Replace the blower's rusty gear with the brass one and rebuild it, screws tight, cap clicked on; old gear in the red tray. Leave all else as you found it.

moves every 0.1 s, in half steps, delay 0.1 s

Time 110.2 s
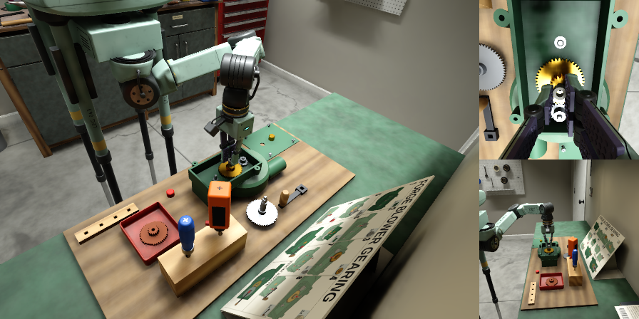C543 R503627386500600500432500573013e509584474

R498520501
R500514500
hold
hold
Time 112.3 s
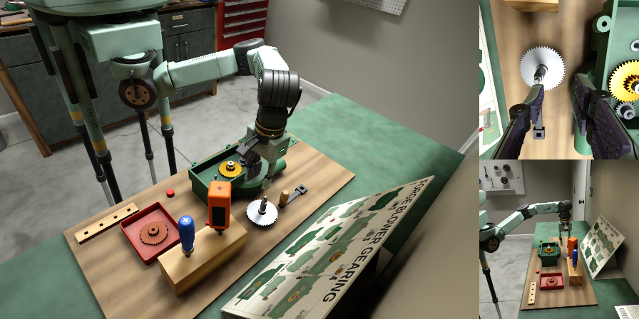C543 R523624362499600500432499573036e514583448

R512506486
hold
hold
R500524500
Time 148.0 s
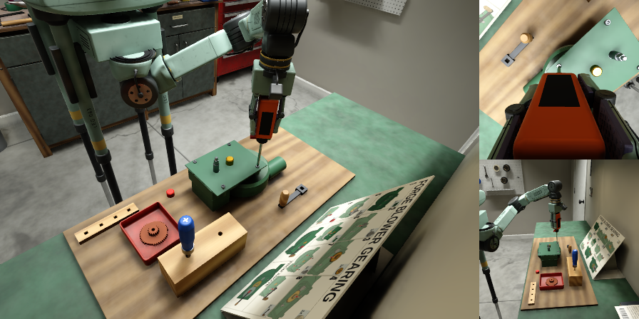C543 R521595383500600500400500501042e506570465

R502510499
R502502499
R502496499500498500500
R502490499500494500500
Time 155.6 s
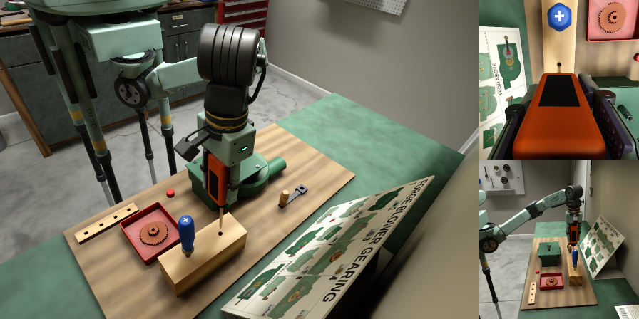C543 R498598333500600500435500576042e505571417

R502530499501500502500
R500532500
R500540500
R500550500
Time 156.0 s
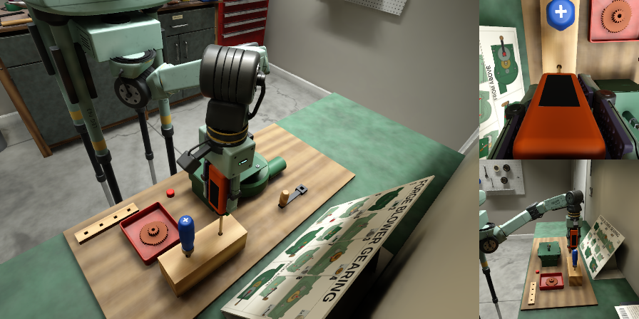C543 R499606333499600500435500576042e507575418

R500554500
R500550500
R501538502
R501526502
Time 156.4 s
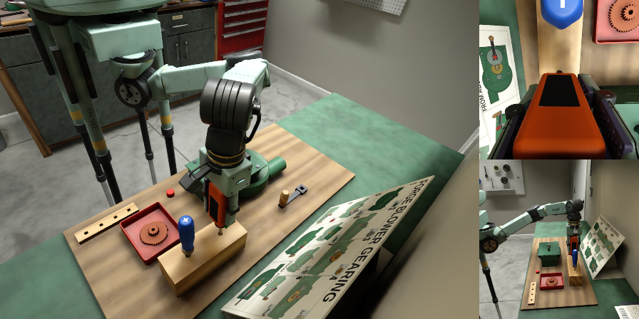C543 R499616333499600500435500576042e509580419

R498512501
hold
hold
R500502500500500500524
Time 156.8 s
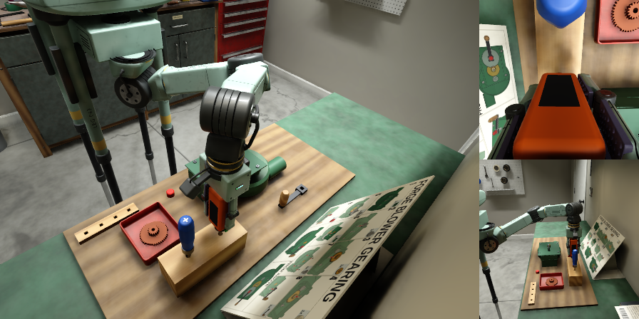C543 R499618333499600500435500576042e510581420

hold
hold
R500500500
hold
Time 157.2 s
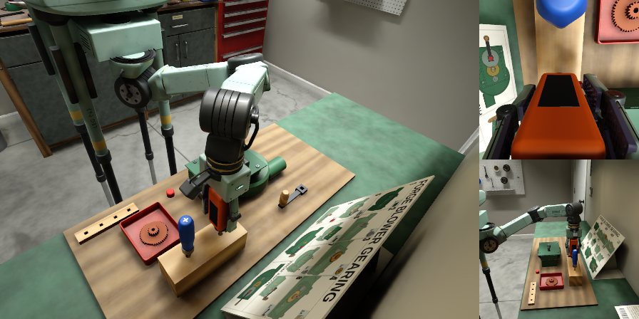C543 R499618333500600500435500576059e510581420

hold
R511496509
R529486525
R538478536
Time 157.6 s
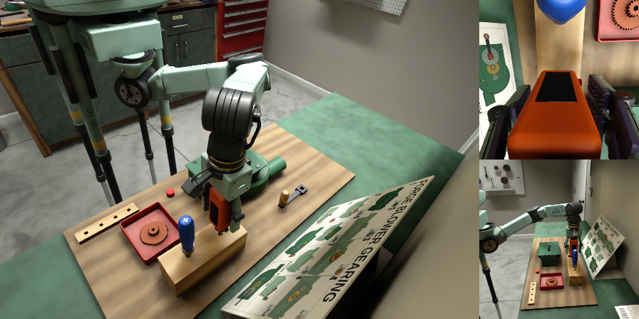C543 R501617335499600500435500576066e510580422

R537472539497500499500
R525462538494500494500
R505448542488500489500
R486434548485500486500
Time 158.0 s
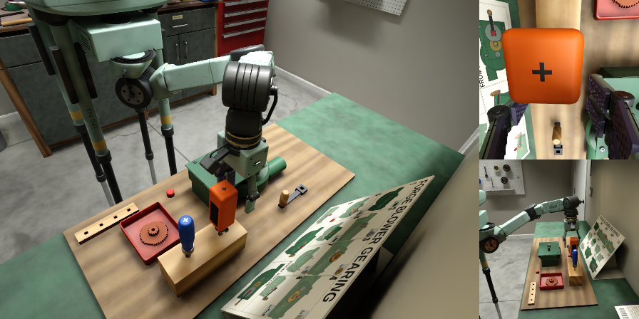C543 R506611343502600496435504576066e511579429

R475430554483500484500
R468442552483500484500
R464464545486500488500
R459494530489500491500
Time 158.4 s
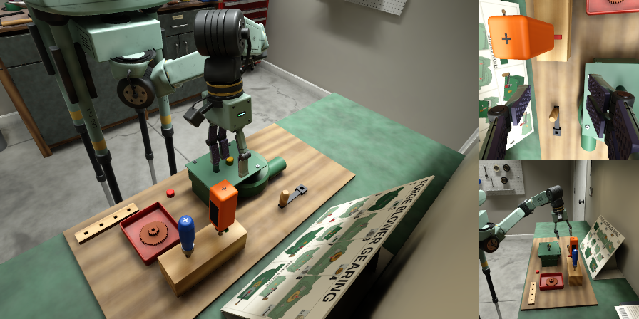C543 R500597354515597482436523574066e510572446

R457522517491500490500
R459550504491500490500
R460574492491500492500
R463590482494500495500
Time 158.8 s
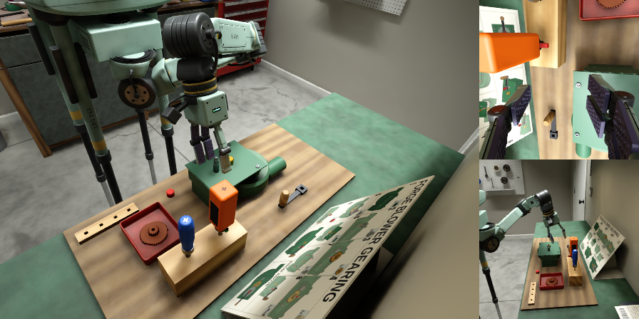C543 R492604356521595476438532572066e510573451

R467596475
R475588474
R482576474
R493552477
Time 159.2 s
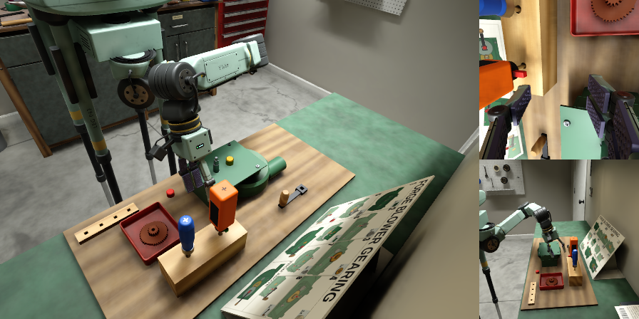C543 R486623351523594475439534571066e512578447

R503526482498502501500
R510510484
R512502484
R510500486
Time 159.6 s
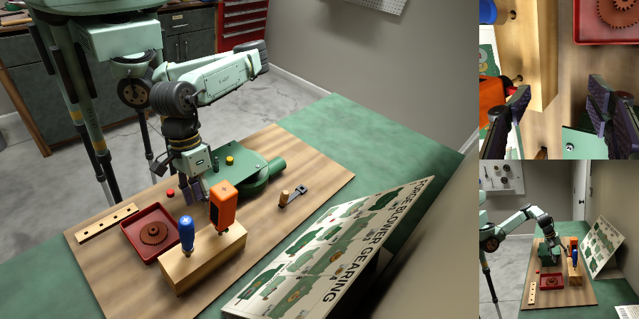C543 R487628347522594474439534571065e513581444

hold
R499502503
R488500514
R483498520
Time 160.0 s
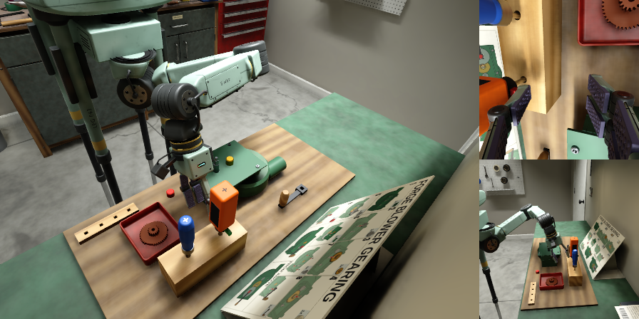C543 R487629347522594474439534571066e513581443

R485500519
R488502514e501506504
hold
hold
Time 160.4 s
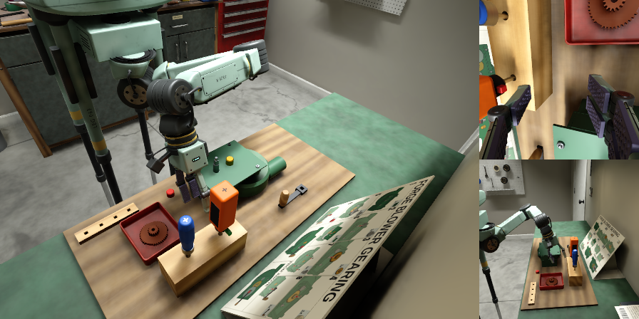C543 R484629350523594474439535571066e513581445

hold
R504478505503500501479
R510456512503500503500
R524434518506498505500
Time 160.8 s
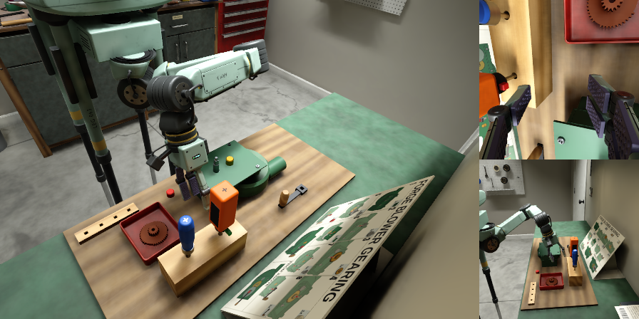C543 R485624351521594475439533572063e513580446

R541422523508498506500
R559422530508498506500
R576434535509500508500
R590456539511500507500
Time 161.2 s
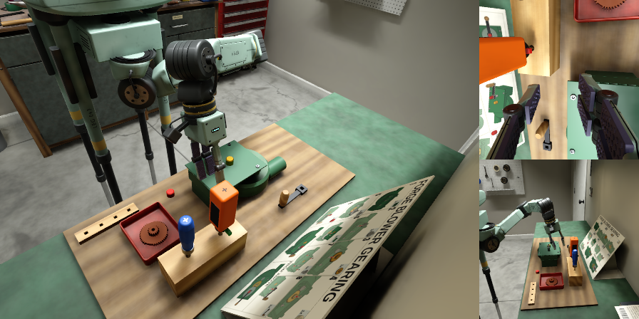C543 R494610356518596480437527572045e511577450

R597478543510498505500
R602500544510498505500
R597518543508498506500
R597534541510498505500e499512530
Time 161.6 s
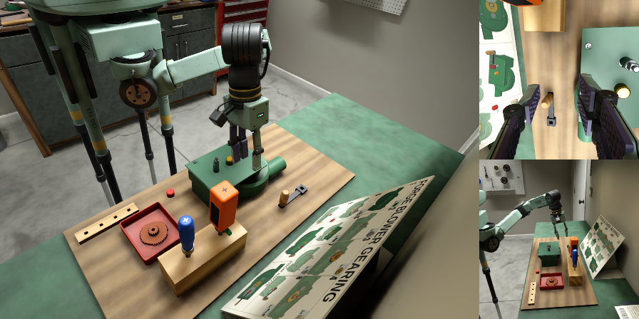C543 R517607366512598487435518574045e512580458

R594542540509498503500e494502529
R592550539509498503500e498510521
R589556537508500506500
R587564536508500506500
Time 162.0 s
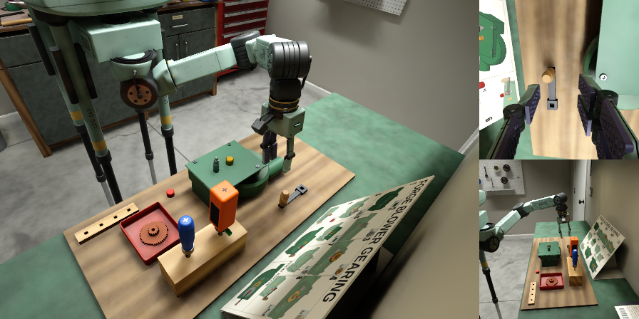C543 R536617375507600494434510574045e512583462

R582570535508498506500
R575568531508498504500
R568566529509498503500
R553556521507500502500
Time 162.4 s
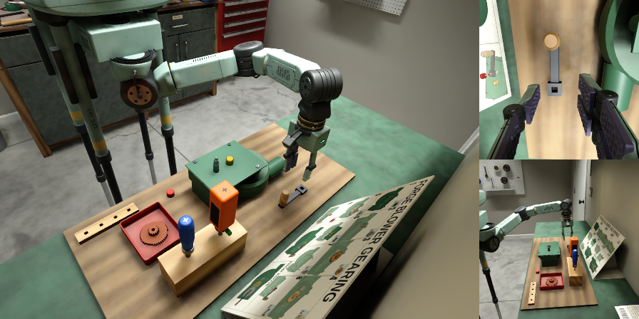C543 R552632382503600500433502574045e514590462

R536540514504500501500
R519520507
hold
R500500500
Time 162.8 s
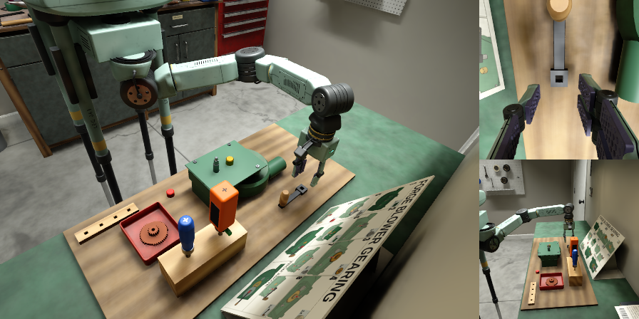C543 R557637384502600502433500574045e514592461

hold
R500504500
R499520498500498500500
R499538498
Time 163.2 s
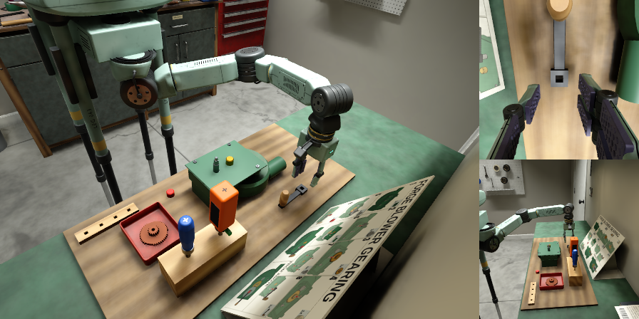C543 R557639384502600502432500574045e514593461

R500546500500498500500
R501544502
R500536500
R500528500
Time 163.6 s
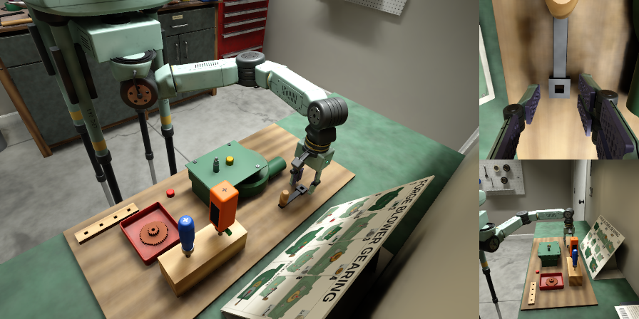C543 R557648384502600502432500573045e515597462

R500516500
hold
hold
R500500500500500500460
R500500500500500500460
